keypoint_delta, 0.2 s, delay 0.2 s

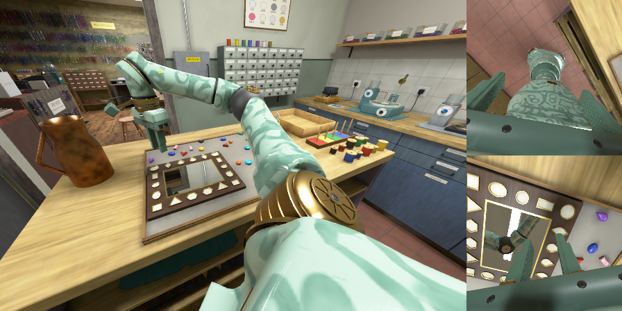R -239 237 442, 1 100 -1, -83 1 56, 33. L -294 35 -66, 0 100 0, 38 0 92, 110. Base. Head -68 32. Camera 1427, 0 52 85, 100 0 0

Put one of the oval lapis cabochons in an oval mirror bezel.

R478544603474500481526499521 L500500500 B500500500 E501500
